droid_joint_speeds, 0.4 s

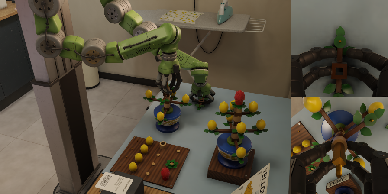R joints -25 -7 67 48 127 138 93, 484 -12 204, -1 -1 -100, 51 86 -2, 23, tips 19 -19 146, 18 19 146, -18 10 143, -18 -10 143. L joints -5 27 18 25 129 89 -11, 569 257 7, -2 41 -91, 100 4 0, 13, tips 18 17 129, 18 -12 128, -18 -19 130, -18 19 130. Torso joints 836. Base. Camera 887 -1132 899, -36 77 -52, 92 39 -5

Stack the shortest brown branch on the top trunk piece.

[-0.04, -0.04, 0.01, 0.06, -0.05, -0.04, 0.05, 0.79, 0.000, -0.025, 0.006, 0.000, 0.033, 0.008, 0.000, 0.005, 0.000, 0.000, -0.005, 0.000, -0.01, -0.21, 0.27, 0.12, -0.07, 0.21, -0.18, 0.90, 0.000, 0.000, 0.000, 0.000, 0.000, 0.000, 0.000, 0.000, 0.000, 0.000, 0.000, 0.000, 0.000, 0.000, 0.000, 0.000]
